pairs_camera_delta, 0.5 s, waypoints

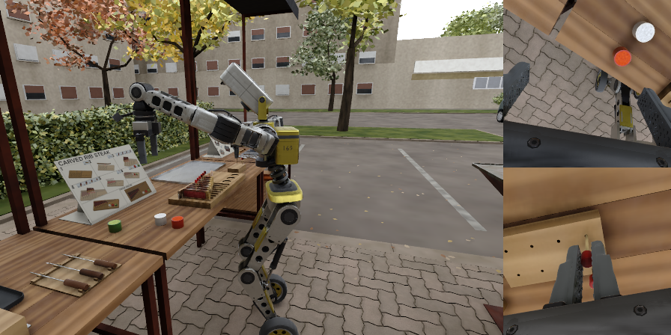R -107 -81 1953, 1 97 26, 29 -25 92, 11. L -348 -39 928, 1 97 26, -4 -26 97, 110. Base. Camera 518, -1 -97 -26

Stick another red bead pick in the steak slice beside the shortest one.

R: position x=-11 y=-78 z=-47 grip=-3 | L: position x=+0 y=+0 z=+0 | base forward=+0 left=+0 turn_left=+0.0
